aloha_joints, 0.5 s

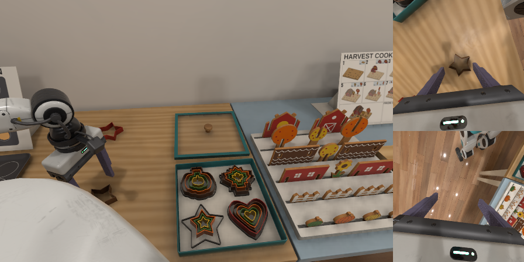R joints 153 78 -115 117 -61 116 -102, 300 -370 324, 0 0 -100, 56 83 0, 128. L joints 88 122 -101 135 -98 81 -54, 197 464 63, 0 0 -100, -92 -39 0, 89. Torso joints 398. Base. Head 40 40. Camera 135 55 526, 58 49 -64, 65 -76 0
[1.543, 2.123, -1.759, 2.349, -1.706, 1.406, -0.937, 0.70, 2.669, 1.357, -2.014, 2.051, -1.061, 2.021, -1.782, 1.00, 0.398, 0.000, 0.000, 0.000, 0.701, 0.699]

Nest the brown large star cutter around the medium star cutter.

[1.538, 2.114, -1.798, 2.342, -1.738, 1.373, -0.928, 0.70, 2.731, 1.350, -2.084, 2.051, -1.056, 2.008, -1.790, 1.00, 0.398, 0.000, 0.000, 0.000, 0.700, 0.699]
